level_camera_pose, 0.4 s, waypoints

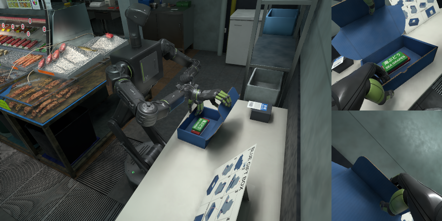R 260 621 835, 67 61 -43, 60 -78 -18, 30, tips 15 24 124, 21 68 126, 4 70 125, -12 70 122, -28 72 110. L 120 807 1035, -17 97 -18, -75 -1 66, 27, tips 15 -25 125, 21 -68 125, 5 -67 125, -13 -65 122, -28 -68 110. Base. Camera 870, -4 60 80, 100 7 0
R565655459567561457560422482030t500500500i500500500m500500500r500500500l500500500 L530702509483597482425499566027t500500500i500500500m500500500r500500500l500500500 B500500500

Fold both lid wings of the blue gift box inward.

R552640460560569460567429478030i500502500 L532690510483597482425499566035t500504500i500496500m500495500r500492500l501493499
